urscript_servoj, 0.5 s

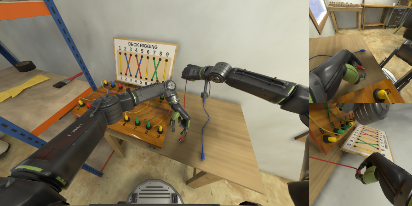R joints 92 51 -93 96 61 -32 -22, 645 -202 178, 71 -20 -67, 35 93 9, 3, tips 16 35 125, 16 60 126, 6 45 62, -10 43 56, -22 42 51. L joints 76 -6 -87 52 127 -89 -42, 359 -117 62, -58 23 -78, 36 93 2, 15, tips 15 -25 124, 15 -68 125, 7 -43 74, -10 -40 67, -21 -39 60. Torso joints 414. Base. Head 0 46. Camera 105 -2 525, 69 0 -72, 0 -100 0
servoj([1.6081, 0.8957, -1.6223, 1.6785, 1.0615, -0.5624, -0.3853]) # right
rq_move(247) # right
set_thumb([0.016, 0.035, 0.125]) # right
set_index([0.016, 0.060, 0.126]) # right
set_middle([0.006, 0.045, 0.062]) # right
set_ring([-0.010, 0.043, 0.056]) # right
set_little([-0.022, 0.042, 0.051]) # right
servoj([1.3316, -0.0996, -1.5213, 0.9031, 2.2191, -1.5566, -0.7391]) # left
rq_move(214) # left
set_thumb([0.015, -0.025, 0.124]) # left
set_index([0.015, -0.068, 0.125]) # left
set_middle([0.007, -0.043, 0.074]) # left
set_ring([-0.010, -0.040, 0.067]) # left
set_little([-0.021, -0.039, 0.060]) # left
set_torso([0.414])
set_base([0.000, 0.000, 0.0000])
set_head([-0.0005, 0.8003])

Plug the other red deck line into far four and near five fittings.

servoj([1.6355, 0.8122, -1.6210, 1.5438, 1.1666, -0.5525, -0.4865]) # right
rq_move(255) # right
set_thumb([0.018, 0.047, 0.121]) # right
set_index([0.018, 0.049, 0.122]) # right
set_ring([-0.010, 0.044, 0.055]) # right
servoj([1.3485, -0.0207, -1.5355, 1.0384, 2.2080, -1.3911, -0.6380]) # left
set_middle([0.006, -0.043, 0.074]) # left
set_base([0.000, 0.000, -0.0005])
